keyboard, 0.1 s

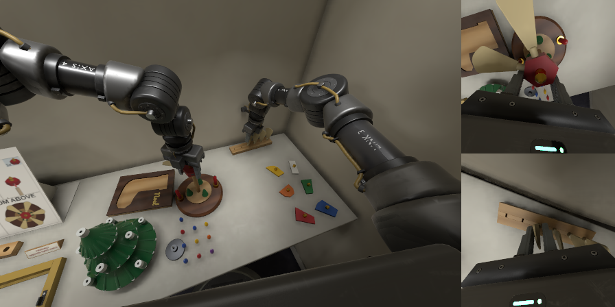R 95 542 604, -14 98 11, 63 0 78, 18. L -137 424 302, 0 100 0, 96 0 -28, 51. Base. Camera 608, 0 74 68, 100 0 0

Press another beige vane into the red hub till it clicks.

R> x18 L> x10
